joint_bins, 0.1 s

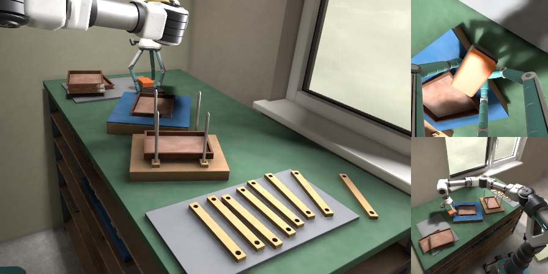R joints 72 61 -66 65 -101 102 -111, 541 -487 857, -19 0 -98, 37 -93 -7, 36, tips 0 -42 199, 5 15 194, -5 14 194. Torso joints 324. Base. Camera -722 -491 1290, 88 -16 -44, -14 -99 8

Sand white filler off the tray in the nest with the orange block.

126 132 129 137 130 128 132 30 128 128 128 128 128 128 128 128 128 128 128 128 128
